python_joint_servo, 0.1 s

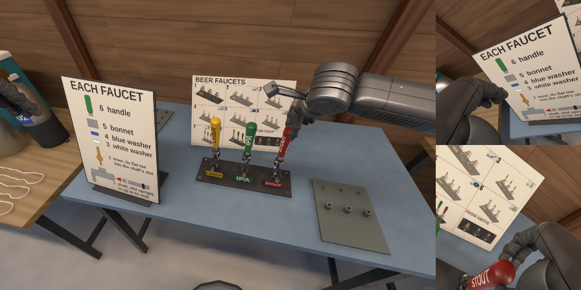R joints 100 64 -93 124 60 -89 84, 440 -291 256, 0 0 -100, 91 -42 0, 23, tips 13 27 124, 24 67 126, 6 63 124, -10 43 56, -22 42 51. L joints 88 61 -37 127 86 -115 57, 341 268 424, 0 0 -100, -100 0 0, 96, tips 15 12 123, 21 -106 124, 4 -106 125, -13 -107 122, -28 -104 102. Torso joints 385. Base. Head -9 45. Camera 70 -15 619, 69 -11 -71, -16 -99 0
right.servo_j([1.754, 1.124, -1.624, 2.159, 1.054, -1.546, 1.460])
right.gripper.move(0.023)
right.move_thumb(0.013, 0.027, 0.124)
right.move_index(0.024, 0.067, 0.126)
right.move_middle(0.006, 0.063, 0.124)
right.move_ring(-0.010, 0.043, 0.056)
right.move_little(-0.022, 0.042, 0.051)
left.servo_j([1.543, 1.069, -0.639, 2.223, 1.509, -2.004, 0.996])
left.gripper.move(0.096)
left.move_thumb(0.015, 0.012, 0.123)
left.move_index(0.021, -0.106, 0.124)
left.move_middle(0.004, -0.106, 0.125)
left.move_ring(-0.013, -0.107, 0.122)
left.move_little(-0.028, -0.104, 0.102)
torso.move(0.385)
base.move(0.000, 0.000, 0.000)
head.move(-0.163, 0.794)

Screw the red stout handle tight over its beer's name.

right.servo_j([1.755, 1.119, -1.623, 2.156, 1.056, -1.546, 1.461])
right.gripper.move(0.024)
right.move_thumb(0.012, 0.026, 0.124)
right.move_index(0.024, 0.068, 0.126)
right.move_middle(0.006, 0.064, 0.124)
right.move_little(-0.021, 0.042, 0.051)
left.servo_j([1.542, 1.070, -0.638, 2.222, 1.509, -2.003, 0.995])
